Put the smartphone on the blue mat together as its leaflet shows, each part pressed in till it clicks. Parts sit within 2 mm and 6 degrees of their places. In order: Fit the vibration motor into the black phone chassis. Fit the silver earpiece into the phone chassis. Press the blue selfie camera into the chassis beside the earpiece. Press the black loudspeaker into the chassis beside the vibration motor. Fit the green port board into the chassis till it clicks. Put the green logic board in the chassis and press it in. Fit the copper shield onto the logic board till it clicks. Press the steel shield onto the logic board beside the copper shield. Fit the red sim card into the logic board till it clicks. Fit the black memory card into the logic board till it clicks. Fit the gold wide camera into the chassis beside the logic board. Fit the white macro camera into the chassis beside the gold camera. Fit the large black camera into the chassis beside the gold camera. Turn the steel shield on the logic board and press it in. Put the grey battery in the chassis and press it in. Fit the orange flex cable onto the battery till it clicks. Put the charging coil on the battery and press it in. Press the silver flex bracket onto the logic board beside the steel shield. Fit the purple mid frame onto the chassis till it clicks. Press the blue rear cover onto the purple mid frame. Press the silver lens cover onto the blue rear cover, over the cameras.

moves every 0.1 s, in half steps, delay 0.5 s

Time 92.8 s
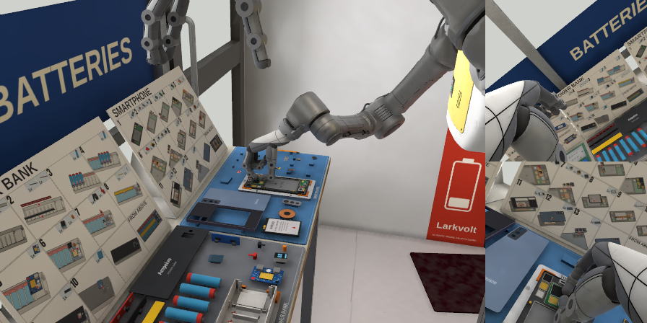C525 R509647528490598485405495531000t518541621i520560622m507547580r489544571e605623582 L490530385500600500596500473104t509510633i525388635m506387635r489387631e569533334

R503514502m500500499r500501499
R502508504
R501502503
R502496504
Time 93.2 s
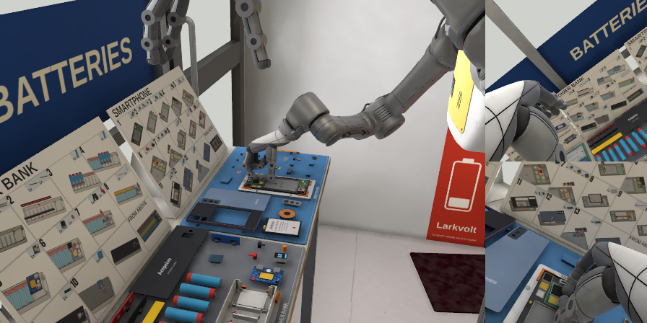C525 R509647528490598484405496531000t518541620i520559621m507547575r489544567e605623582 L490530385500600500596500473104t509510633i525388635m506387635r489387631e569533334

R505484510
R508474517
R510474521t500499501i499502502m500500503r500499506
R510484521
R507492514
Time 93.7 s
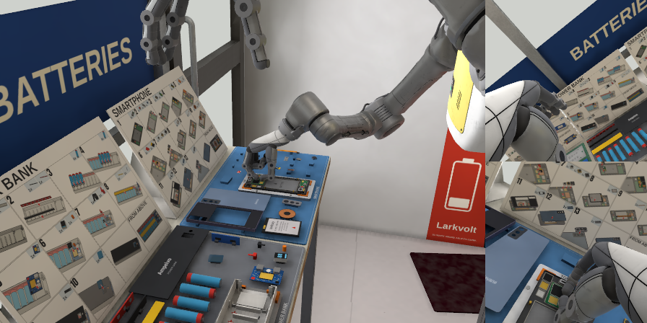C525 R509647528491598484405496531000t518541621i520558622m507547574r489544566e605623582 L490530385500600500596500473104t509510633i525388635m506387635r489387631e569533334

Rm499500502r500500501
Rm499500502
Rm500500502
Rm500500502
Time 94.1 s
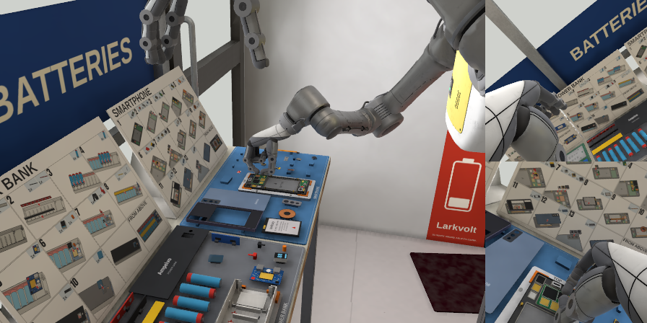C525 R510643531491598485405496531000t518542622i520559623m507547575r489544567e605622584 L490530385500600500596500473104t509510633i525388635m506387635r489387631e569533334

Rm500501502
hold
hold
R500502493
R496506483499500497500
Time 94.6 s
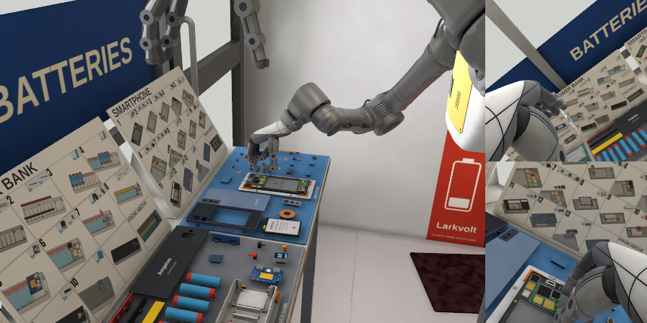C525 R510643533491598485405496531000t518541622i519561624m507546579r489543571e606622585 L490530385500600500596500473104t509510633i525388635m506387635r489387631e569533334

R496510481
R497512482
R499512490
R502510497
R502510501
R502510501
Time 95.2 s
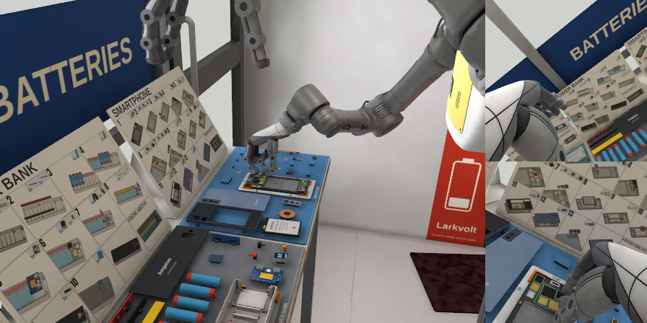C525 R510644530492598484405497531000t518541622i519561624m507547580r489543571e605622584 L490530385500600500596500473104t509510633i525388635m506387635r489387631e569533334

R502512501
R504516500i500501500
R504520500
R504524500
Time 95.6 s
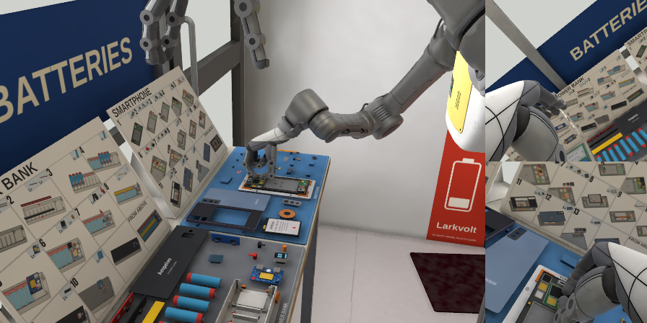C525 R509646528492598485405497531000t518541622i519561624m507547580r489543571e604623581 L490530385500600500596500473104t509510633i525388635m506387635r489387631e569533334

hold
hold
R502518501
R502512501
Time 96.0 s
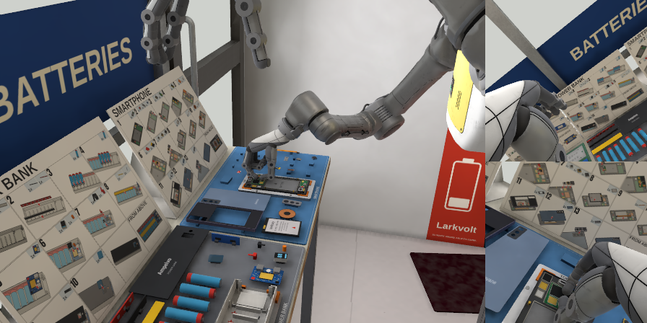C525 R509647528491598484405497531000t518541622i519560622m507547580r489543571e605624581 L490530385500600500596500473104t509510633i525388635m506387635r489387631e569533334

R503506502i499500503
R503498502t500499502
R506488509t500499502i499501503
R509478515i499502503
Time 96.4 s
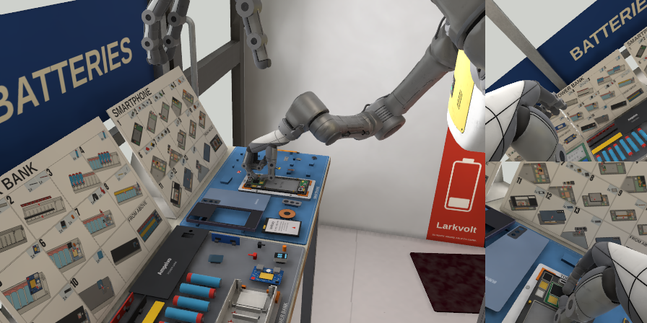C525 R509647528491598484405496531000t518541621i519561622m507547580r489543571e605624581 L490530385500600500596500473104t509510633i525388635m506387635r489387631e569533334

R510476521t500501500i500501501
R510480521t500501499i500500499e501488520
R506490516
R503496507
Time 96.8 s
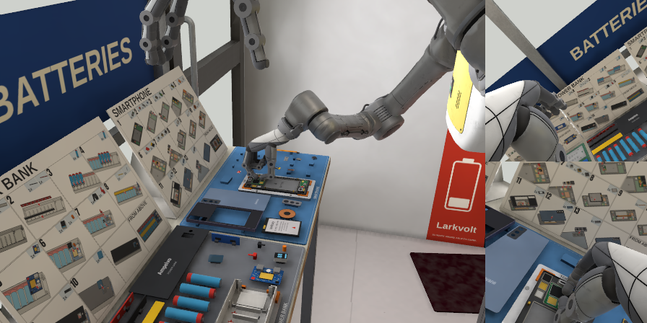C525 R509646529492598484405497531000t518540623i519561625m507547580r489543571e605624581 L490530385500600500596500473104t509510633i525388635m506387635r489387631e569533334

Ri500499499
hold
R503498499
R500502493
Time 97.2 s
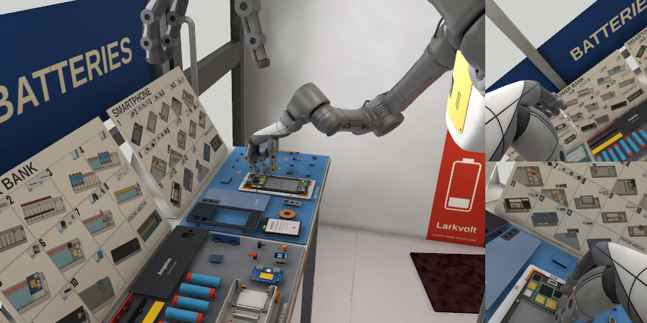C525 R511643532492598485405497531000t518541623i519562625m507547580r489543571e605622584 L490530385500600500596500473104t509510633i525388635m506387635r489387631e569533334

R496504483
R494510480501500503500
R495512482
R499512490
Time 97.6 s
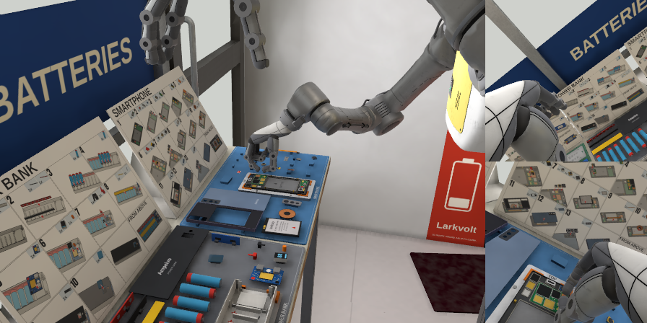C525 R511643533492598484405497531000t518541622i519561624m507547580r489543571e606622585 L490530385500600500596500473104t509510633i525388635m506387635r489387631e569533334

R502510497
R503510502
R503512502
R502512501
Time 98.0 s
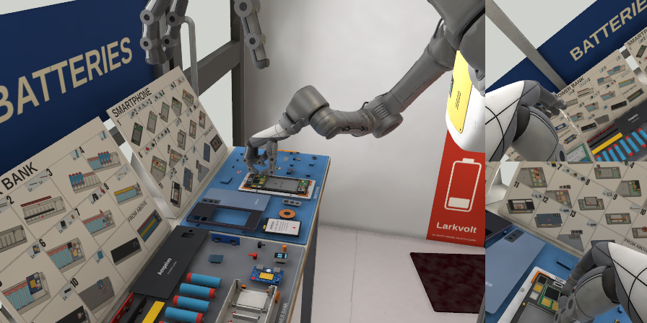C525 R509644529491598485405496531000t518541622i519561624m507547580r489543571e604623583 L490530385500600500596500473104t509510633i525388635m506387635r489387631e569533334

R503516499i500501501
R503522499
R502526501
hold
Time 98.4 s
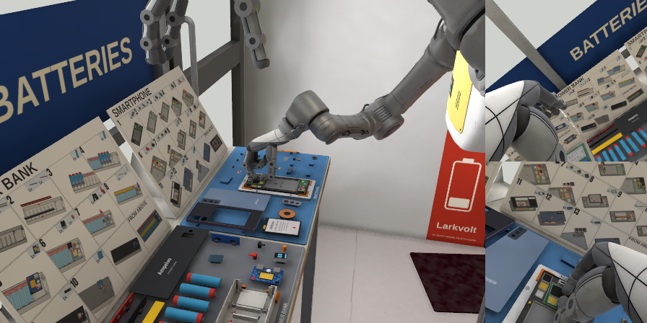C525 R509647528491598485405496531000t518541622i519560623m507547580r489543571e605624581 L490530385500600500596500473104t509510633i525388635m506387635r489387631e569533334

hold
Ri499502503
hold
R504524500
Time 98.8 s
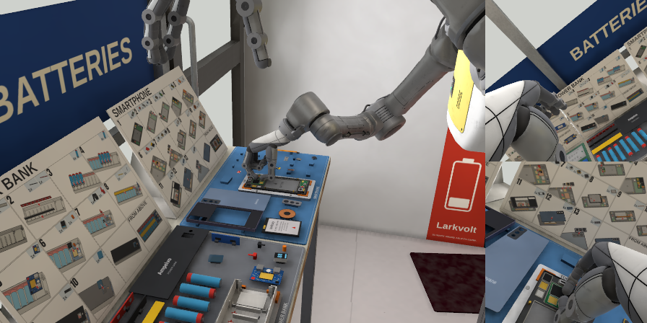C525 R509647528490598485405495531000t518540621i519560622m507547580r489543571e605624581 L490530385500600500596500473104t509510633i525388635m506387635r489387631e569533334

R504520500t500501502i499503504
R504514500
R504508500
R503502502t500500502i499503504
R505490508t500500502i499504504
R507478514e495488516
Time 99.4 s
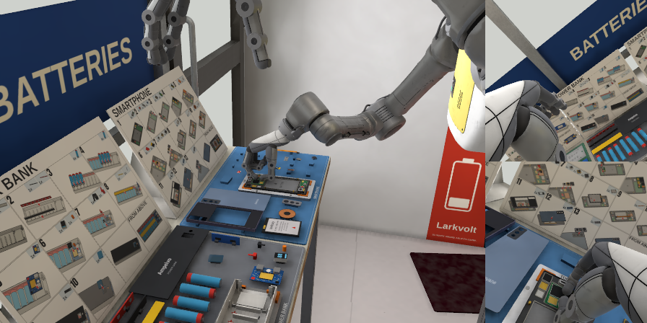C525 R509647528490598485405495531000t518540621i519560622m507547580r489543571e605624581 L490530385500600500596500473104t509510633i525388635m506387635r489387631e569533334

R510476521t500500499i499503502
R511482524i500500499
R509490515
Ri500499498
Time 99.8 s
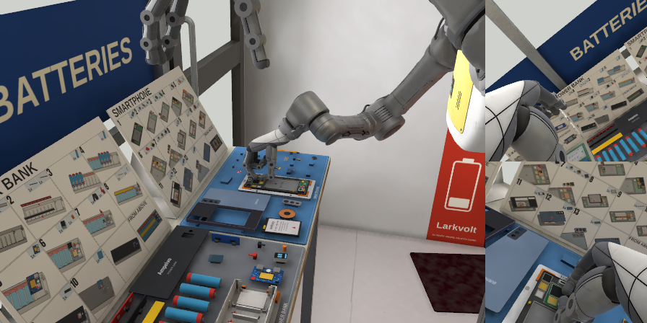C525 R509647528491598485405496531000t518541623i519560624m507547580r489543571e605624581 L490530385500600500596500473104t509510633i525388635m506387635r489387631e569533334

R502498501i500498498
hold
hold
hold
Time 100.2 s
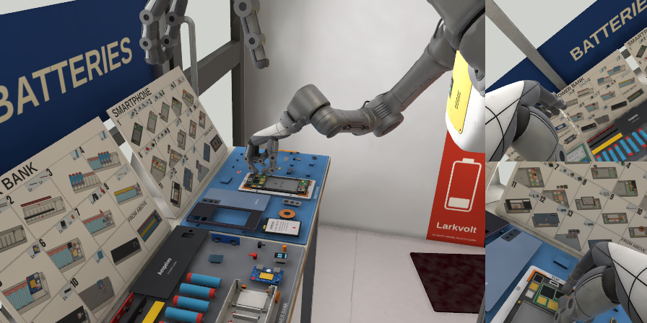C525 R510643532491598485405496531000t518541623i518564627m507547580r489543571e606622584 L490530385500600500596500473104t509510633i525388635m506387635r489387631e569533334

R502500504
hold
hold
hold
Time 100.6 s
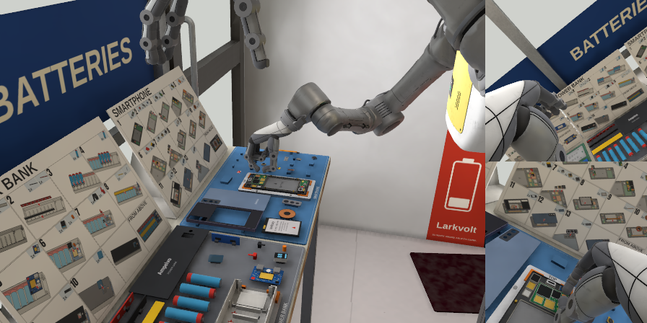C525 R511643532491598485405496531000t518541622i519561624m507547580r489543571e606622585 L490530385500600500596500473104t509510633i525388635m506387635r489387631e569533334

R500502493
R496504483
R494508480
R496512481
R499514490
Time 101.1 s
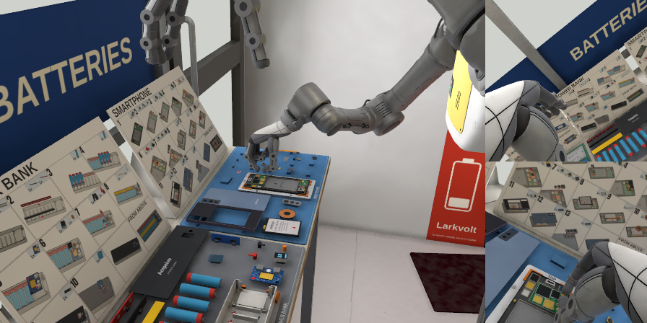C525 R511643533491598485405496531000t518541622i519561624m507547580r489543571e606622585 L490530385500600500596500473104t509510633i525388635m506387635r489387631e569533334

R502510497
R502510501
R502512501
R502514501
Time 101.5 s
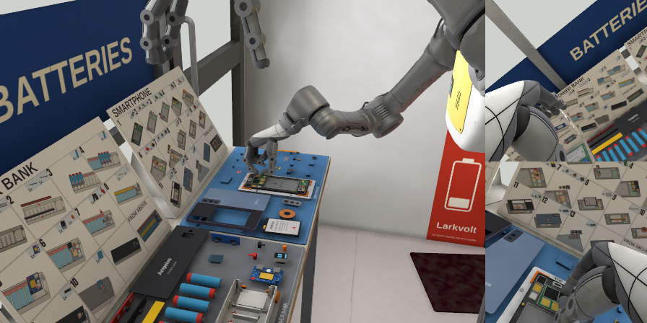C525 R509644529491598485405496531000t518541622i519561624m507547580r489543571e605623583 L490530385500600500596500473104t509510633i525388635m506387635r489387631e569533334

R504518500
R504524500
R504528500
R503528502
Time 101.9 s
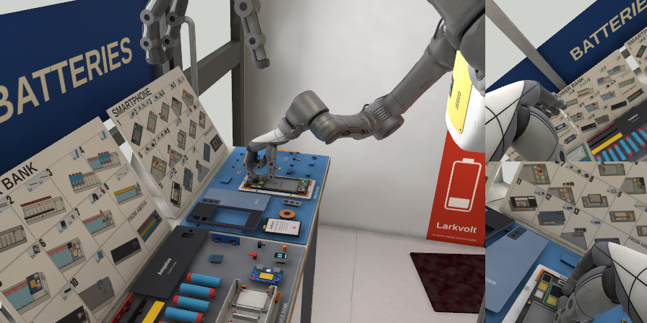C525 R509647528491598485405496531000t518541622i519561624m507547580r489543571e605624581 L490530385500600500596500473104t509510633i525388635m506387635r489387631e569533334

hold
hold
R504522500i500501503
R504516500
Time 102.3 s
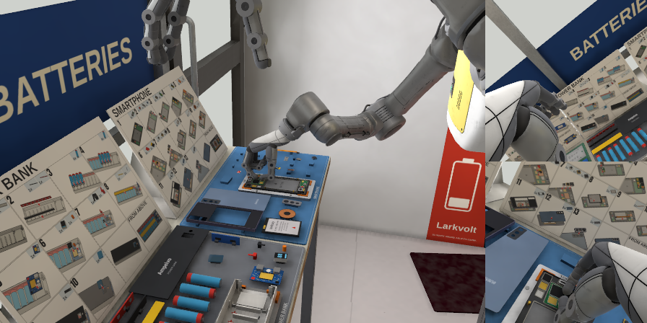C525 R509647528490598485405495531000t518540621i519561622m507547580r489543571e605624581 L490530385500600500596500473104t509510633i525388635m506387635r489387631e569533334

R504510500
R504506500t500500502i499501503
R504504500i499502503e495496504
R504502500t500500502i499502503e493494503
R504502500499504497500
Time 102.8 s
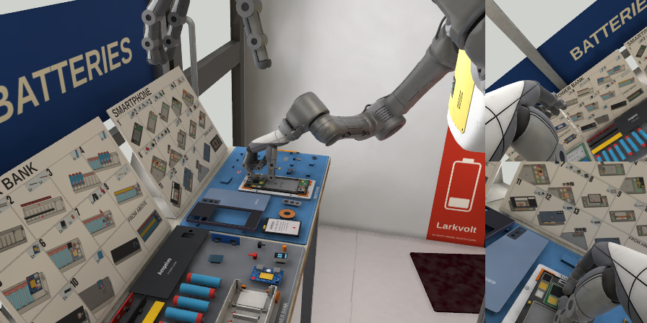C525 R509647528490598485405495531000t518540621i519561622m507547580r489543571e605624581 L490530385500600500596500473104t509510633i525388635m506387635r489387631e569533334

R504504500499506497500
R503504502500506500500i499502502
R503504502500506500500t500499500
Ri499502501
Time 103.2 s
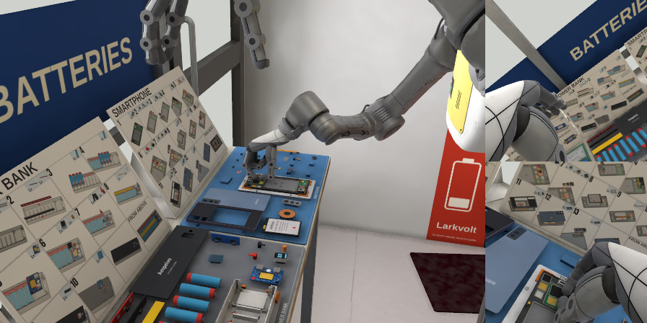C525 R509647528491598485405496531000t518541623i519560624m507547580r489543571e605624581 L490530385500600500596500473104t509510633i525388635m506387635r489387631e569533334

Rt500499499
Rt500500499
R503504502500502500500
Ri499502501
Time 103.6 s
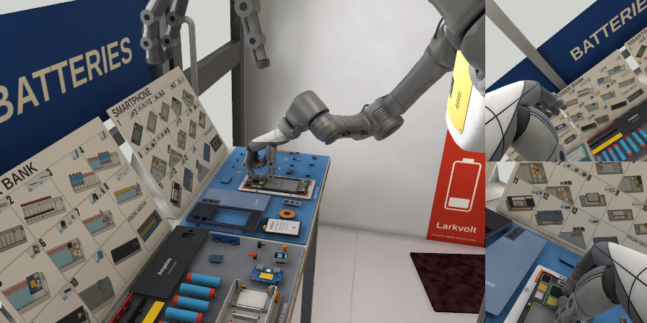C525 R509646528490598485406496535000t518541624i519561625m507547580r489543571e604624580 L490530385500600500596500473104t509510633i525388635m506387635r489387631e569533334

hold
Rt500499500i499503501
R502502501t500496499i499507500
R502500501t499493500i498511500
R503496502t498490500i497516500
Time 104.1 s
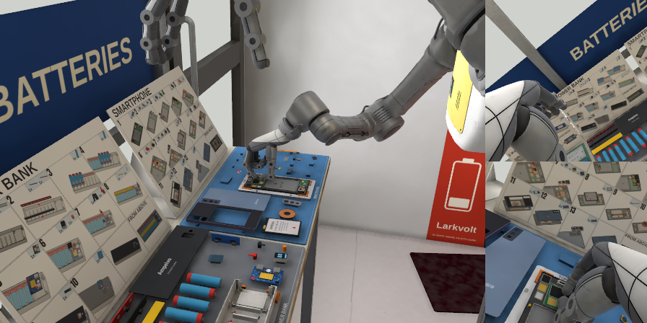C525 R509646528490598485407496537000t518540623i519561624m507547580r489543571e604625579 L490530385500600500596500473104t509510633i525388635m506387635r489387631e569533334

R503492502t498489500i497518499
R502492501500496500500t498490500i498511499
R502492501501492498500i500502500
R502494504499488497500i500496500
R502498504498486499500
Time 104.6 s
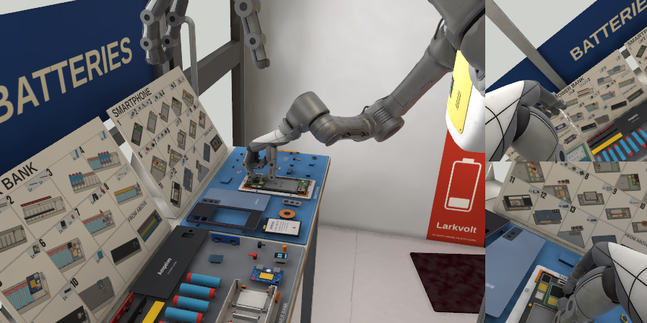C525 R509647528490598485407496537003t517537622i518565624m507547580r489543571e604625579 L490530385500600500596500473104t509510633i525388635m506387635r489387631e569533334

R503500502498490499500i500498500
R502502501
R502504501
hold
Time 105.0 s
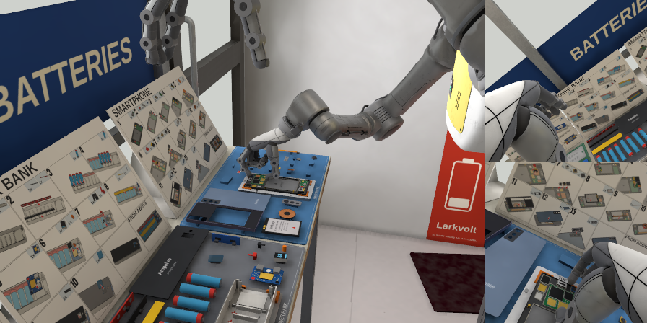C525 R509645528491599485406497534023t516525622i516581623m507547580r489543571e604624580 L490530385500600500596500473104t509510633i525388635m506387635r489387631e569533334

R503504499
R502504501
R503504502
R503504502
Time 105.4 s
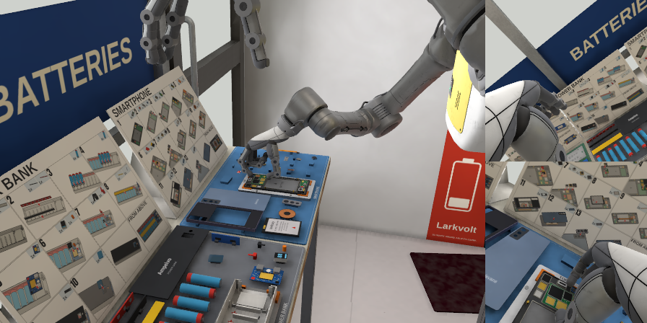C525 R509646529494599484404498528022t515524622i517577624m507547580r489543571e604622583 L490530385500600500596500473104t509510633i525388635m506387635r489387631e569533334

hold
Ri500499501
Ri500496501
hold
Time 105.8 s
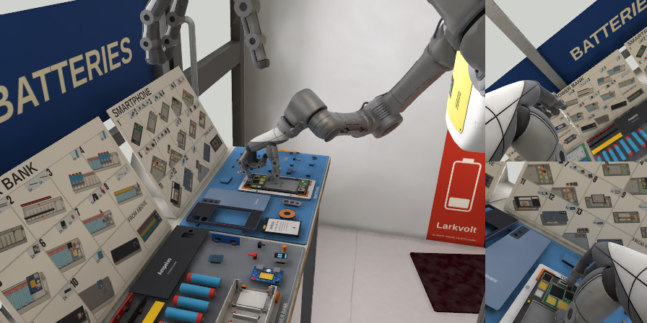C525 R509646528493598484404498528022t515524622i517577623m507547580r489543571e604623582 L490530385500600500596500473104t509510633i525388635m506387635r489387631e569533334

Ri500495500
Ri501495500
Rt500504499i500497499m500500499r500500499
R504504500m500500497r500500497
Rt500504499i500498499m500500496r500500497
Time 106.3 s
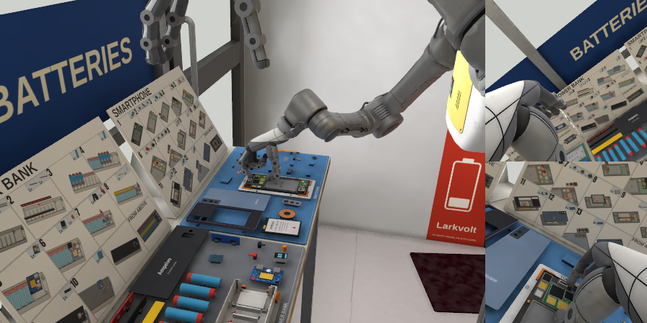C525 R509646528493598484404498528022t515524622i517577623m507547580r489543571e604623582 L490530385500600500596500473104t509510633i525388635m506387635r489387631e569533334

Rt500503500r500500497
Rt500502500i500498500m500500497r500501497
hold
Rt500501500m500500498r500501498
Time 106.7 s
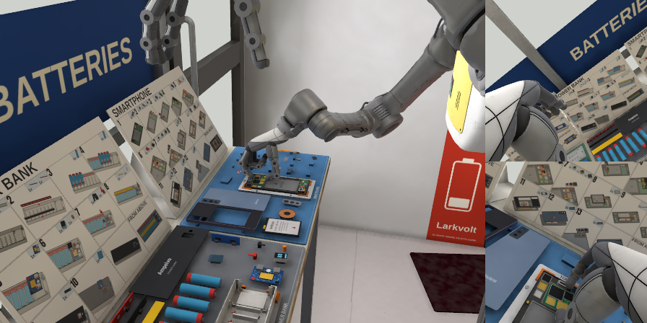C525 R509647529493598484404498528018t516526622i518572623m507547580r489544571e604623582 L490530385500600500596500473104t509510633i525388635m506387635r489387631e569533334

Rt500502500i500498500
hold
Rt500502500
Rt500502500i500499500
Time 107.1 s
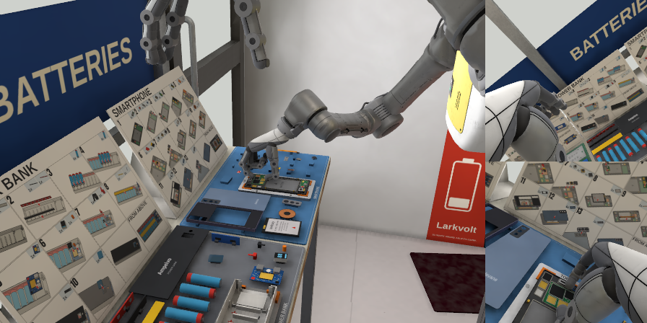C525 R509647528493598484404498528014t516529622i518571622m507547575r489544566e604623582 L490530385500600500596500473104t509510633i525388635m506387635r489387631e569533334

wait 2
Rt500502500i500499500
R502500501500504500500t500502500
R502500501500508500500t500502500
R502500501500508500500t500501500i499502501m500500503r500499506
Rt500501501
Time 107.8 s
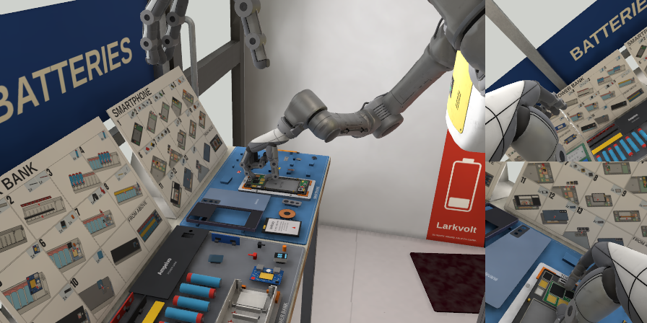C525 R509647528494599484404498528012t516530622i518568622m507547574r489545565e604623582 L490530385500600500596500473104t509510633i525388635m506387635r489387631e569533334

Rr500499505
R502498501i499503501m500500502
R502500501m500500502
R500502500499498502500m500500502
Ri500501501m500500502
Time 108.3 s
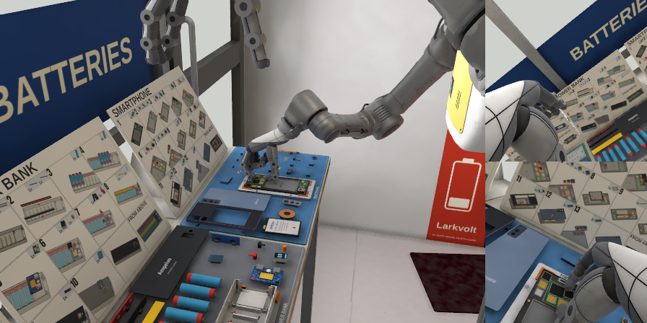C525 R509647529493599484405499532011t516530622i518568623m507547575r489544568e604624581 L490530385500600500596500473104t509510633i525388635m506387635r489387631e569533334

Rm500500502
Rt500502500i500501501
hold
R502500501
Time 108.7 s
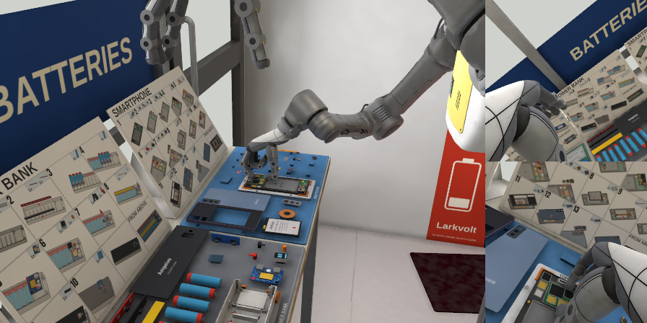C525 R509647528493599484405499532012t516531623i518570623m507547578r489543571e604624581 L490530385500600500596500473104t509510633i525388635m506387635r489387631e569533334

R502496501500496500500
R502494501i500498500
R502494501500496500500t500503499
R502496501t500505499i500496499m500500498r500500498
Rt500504499i500497499m500500497r500500497
Rt500501500i500499500m500500499r500500499
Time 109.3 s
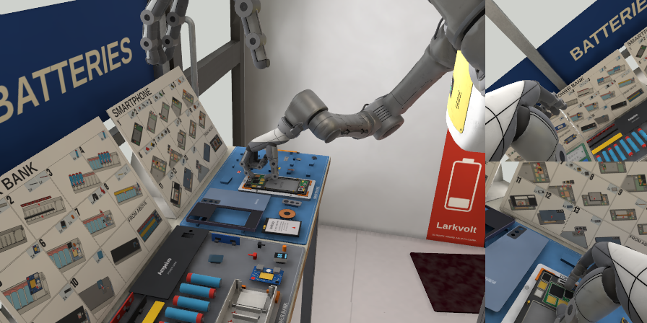C525 R509647528493598484405498531012t516531623i518571624m507547580r489543571e604624581 L490530385500600500596500473104t509510633i525388635m506387635r489387631e569533334

R503502499m500500502r500500502
R502504501i500499500
R502506501i500499500
R503506502
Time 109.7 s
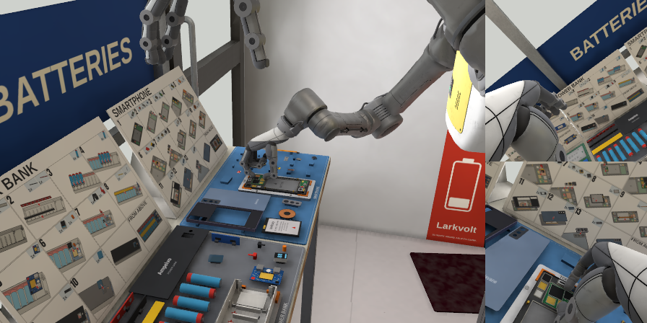C525 R509646528494598484404498529006t517535622i518568623m507547578r489543570e604623582 L490530385500600500596500473104t509510633i525388635m506387635r489387631e569533334

hold
R503504502500502500500
R502504501500504500500
R503504502500508500500
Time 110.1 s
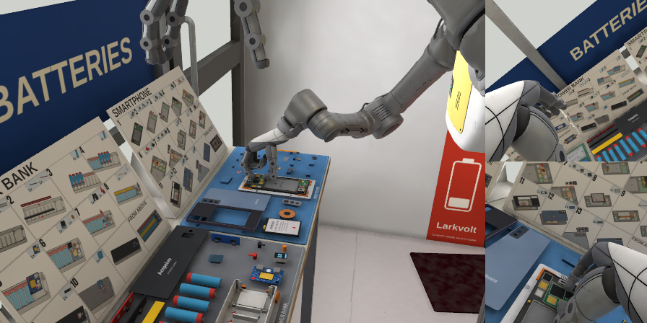C525 R509647528493598484404498529006t517534622i518567623m507547580r489543572e604623582 L490530385500600500596500473104t509510633i525388635m506387635r489387631e569533334

R504504500500508500500i500500501
R504504500500508500500
hold
hold
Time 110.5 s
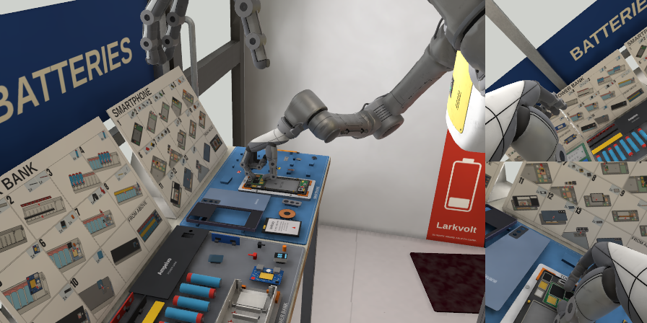C525 R509647528493598484405498530006t517535622i518567623m507547580r489543572e605623582 L490530385500600500596500473104t509510633i525388635m506387635r489387631e569533334

Rt500500501
hold
Ri499500501
hold
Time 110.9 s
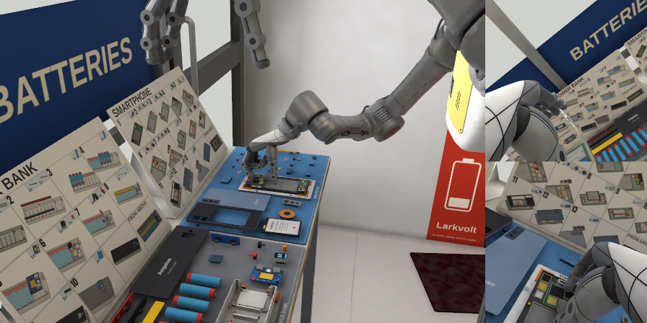C525 R509647528492598484406498535006t517535622i519567623m507547580r489543572e605625580 L490530385500600500596500473104t509510633i525388635m506387635r489387631e569533334

hold
R502506501501506498500
R502506501500510500500
R503506502500510500500t500499500
R503504502500510500500
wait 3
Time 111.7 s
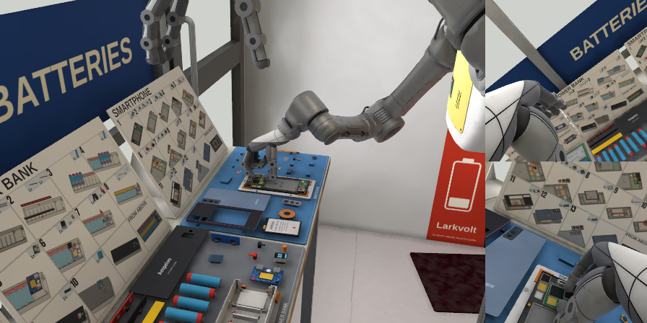C525 R509647528491598485407498537005t517535622i518566624m507547580r489543572e604625579 L490530385500600500596500473104t509510633i525388635m506387635r489387631e569533334

R503498502i499502501
R503490502501498498500
R503480499508490495500
R501470498514482493500
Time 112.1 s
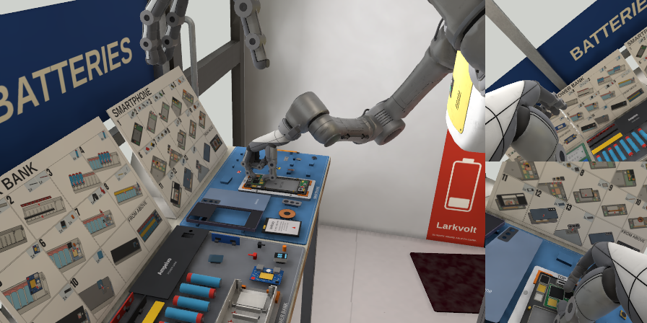C525 R509647528490598485409497542006t517535622i518566624m507547580r489543572e604626577 L490530385500600500596500473104t509510633i525388635m506387635r489387631e569533334

R499466497520476491500i500499499
R499468497520474491500e454464523
R500478500512482496500
R502490501504494498500
R503498502
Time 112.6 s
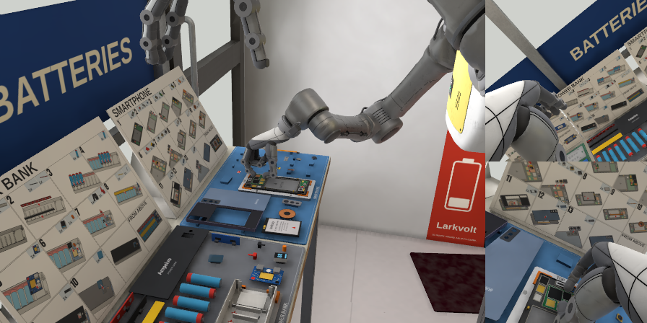C525 R509644528493599488407498537007t517534622i518568625m507547580r489543572e603625577 L490530385500600500596500473104t509510633i525388635m506387635r489387631e569533334

hold
hold
Rt499497503i500503502m499500504
Rt497485510i499519511m499504522
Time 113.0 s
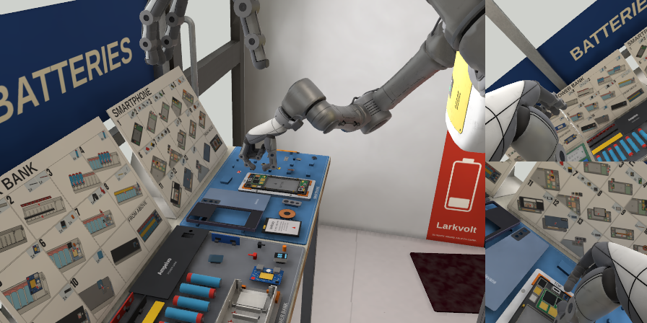C525 R509639528499600499403499524007t517534622i518567624m507547580r489543572e595619581 L490530385500600500596500473104t509510633i525388635m506387635r489387631e569533334

Rt494470513i501534513m498526546
Rt493463508i506536508m498552549
Rt496475502i505524501m500560532
Rt498486498i506509499m502535510
Rt499492498i503505499m502516500
